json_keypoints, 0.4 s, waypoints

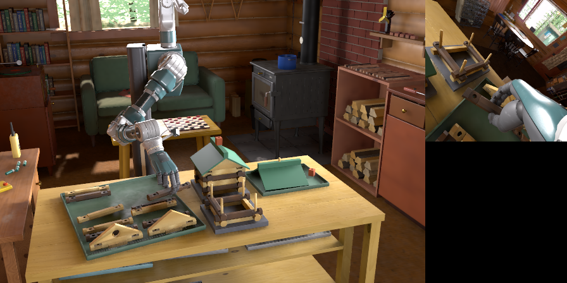R 14 -682 107, 1 0 -100, 49 -87 0, 17, tips 14 30 124, 24 61 125, 7 62 126, -10 41 57, -21 40 53. Base. Camera 9 -2161 810, 10 94 -34, 99 -11 -2
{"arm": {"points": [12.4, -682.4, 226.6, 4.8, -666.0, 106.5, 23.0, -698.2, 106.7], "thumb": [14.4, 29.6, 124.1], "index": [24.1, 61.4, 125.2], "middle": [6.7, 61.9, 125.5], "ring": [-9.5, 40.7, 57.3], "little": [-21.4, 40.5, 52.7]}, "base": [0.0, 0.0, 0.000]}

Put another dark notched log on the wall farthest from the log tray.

{"arm": {"points": [66.5, -687.7, 249.5, 60.3, -678.8, 129.4, 75.6, -694.9, 129.5], "thumb": [15.9, 46.2, 119.4], "index": [22.6, 52.7, 122.4], "middle": [6.1, 53.7, 122.4], "ring": [-10.3, 42.5, 56.1], "little": [-21.4, 41.4, 50.8]}, "base": [0.1, 0.1, 0.000]}
